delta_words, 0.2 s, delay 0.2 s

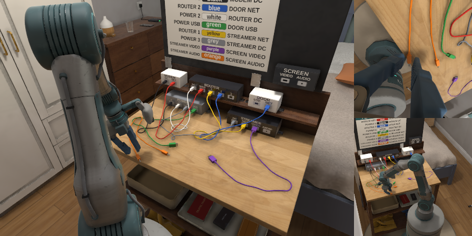R -189 597 686, 30 95 -2, 94 -29 20, 22. Base. Camera 645, -3 56 83, 100 5 0

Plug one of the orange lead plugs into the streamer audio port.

R left 1 down 2 ccw 9 B500500500
